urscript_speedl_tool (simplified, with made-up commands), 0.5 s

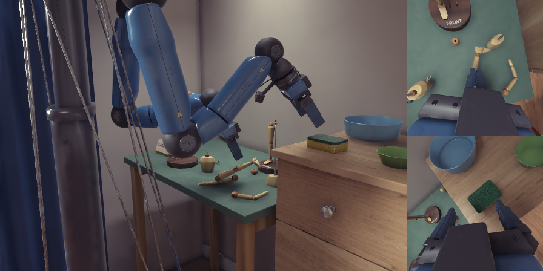R 297 191 1035, 57 80 19, 15 12 -98, 94. L 114 371 1266, 41 91 10, 23 0 -97, 3. Base. Camera 474, 0 23 97, 100 2 0

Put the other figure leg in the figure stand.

right: speedl(in_tool([0.000, 0.000, 0.000, 0.00, 0.00, 0.00]), a=5)
right: rq_move(0)
left: speedl(in_tool([0.000, 0.000, 0.000, 0.00, 0.00, 0.00]), a=5)
left: rq_move(254)
set_base([-0.009, -0.002, 0.086])
